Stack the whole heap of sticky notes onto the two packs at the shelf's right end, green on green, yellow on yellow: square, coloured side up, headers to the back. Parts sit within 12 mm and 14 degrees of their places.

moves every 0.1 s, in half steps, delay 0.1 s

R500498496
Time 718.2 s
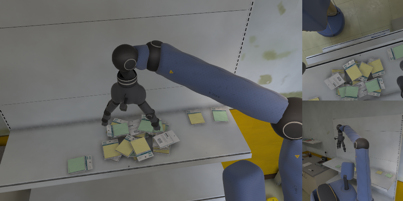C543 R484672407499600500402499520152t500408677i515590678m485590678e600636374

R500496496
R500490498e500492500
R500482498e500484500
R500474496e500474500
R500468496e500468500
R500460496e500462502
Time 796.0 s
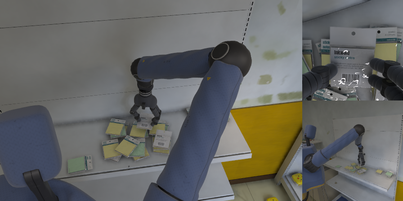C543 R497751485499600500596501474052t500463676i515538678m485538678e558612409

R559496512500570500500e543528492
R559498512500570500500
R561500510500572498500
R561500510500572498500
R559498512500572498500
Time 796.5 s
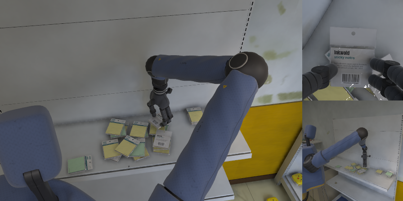C543 R514752488499600501560501420052t500463676i515538678m485538678e570619405

R561500512500574498500e535530492
R561504512500572500500e533530491
R563502513500572500500
R563502513500572498500
R563504511500572498500
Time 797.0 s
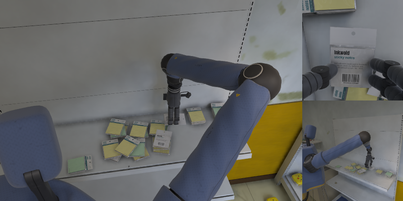C543 R531753492500600500496500400052t500463676i515538678m485538678e581626402

R559504510500572500500
R559502510500572500500e525530494
R559502512500570498500e521528496
R555502512500568498500e518530498
R553504510500568498500e518532500
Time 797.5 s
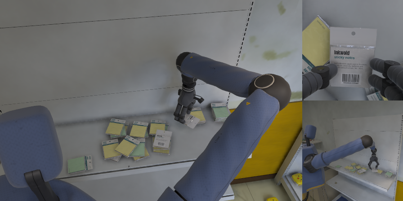C543 R548754495500600500435500424052t500463676i515538678m485538678e589634399

R553504510500566500500e518530498
R549502509500560500500
R542502506500556498500
R534500505500548498500
R526500505500538500500
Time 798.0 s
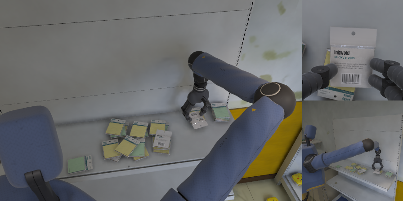C543 R562756498500600500404500471052t500463676i515538678m485538678e594640397

R514504503500522500500
R502510500
R496508500
R496504498
R496500498
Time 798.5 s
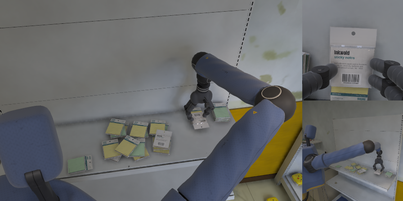C543 R565758498500600500401499484052t500463676i515538678m485538678e596644397

R496500498
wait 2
Rt500507498i500495499m500495499
R496498498t500495500i500505500m500505500
R498496496502502500500t500481501i500517501m500516501
R499494494506504501500t500477500i500521500m500520500
R499492488510508503500t500479500m500515500
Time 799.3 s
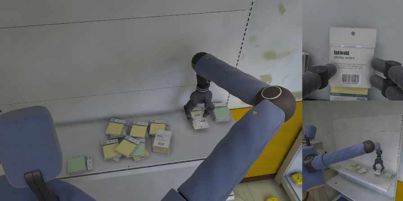C543 R565758498500600500401500485063t500458677i515543678m485544678e596644396

R502492482516512506500t500491499
R504494480523514506500t500498500
R504496478527514507500e564522424
R502498480529512507500
R500502482531510507500
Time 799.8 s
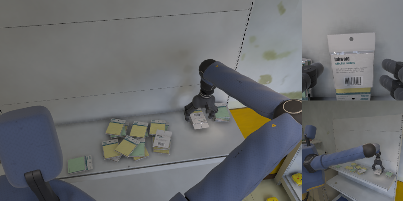C543 R567757495497599517400498495096t500439677i515558678m485558678e609647382

R497508488530506505500
R497510492526502505500
R494510495520500504500
R496510496512500503500
R496508498506500503500
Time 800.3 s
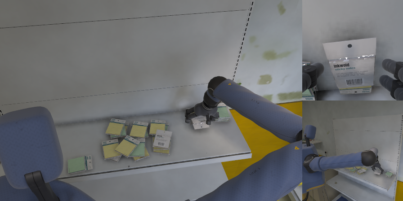C543 R567760493494592539400494499096t500440677i515559678m485558678e620655366

R496506500
hold
R498500498
hold
hold
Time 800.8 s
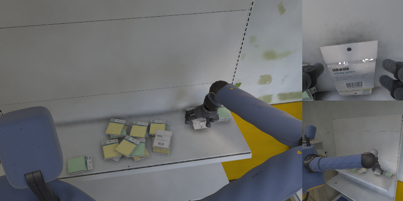C543 R567762493493591542400493499096t500440677i515559678m485558678e622657364

Rt500504500i500497500m500503500
hold
Rt500504500i500497500m500503500
Rt500504500i500497500m500503500
Ri500497500m500503500
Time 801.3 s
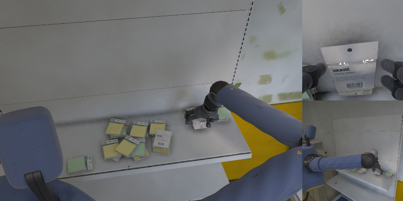C543 R567762493493591542400493499092t500444677i515556678m485561678e622657364

Rt500503500i500497500m500503500
Rt500503500i500497500m500503500
Rt500503500i500497500
Rt500503500i500497500m500502500
Rt500504500i500497500
Ri500497500
Rt500504500i500497500m500501500
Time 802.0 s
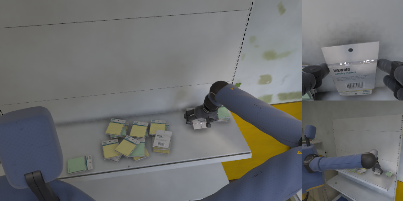C543 R567762493493591542400493499085t500451677i515550678m485566678e622657364

Rt500504500i500497500
Ri500497500
hold
R496494500
R496490500
R496482500
R496474502
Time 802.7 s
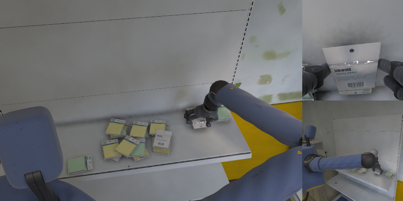C543 R567761493493591542400493499082t500453677i515549678m485566678e622657364

R496462504e496482500
R495450506e494474499
R495440506498500498500
R495438506494500497500
R495446510484500496500
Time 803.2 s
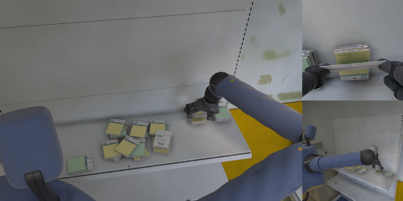C543 R567749494494591541400494499082t500453677i515549678m485566678e620651364

R497456512472500495500
R494470516462500494500
R492482515457500492500e411452607
R493490511457500492500e401448606
R495494508465500492500e402452594
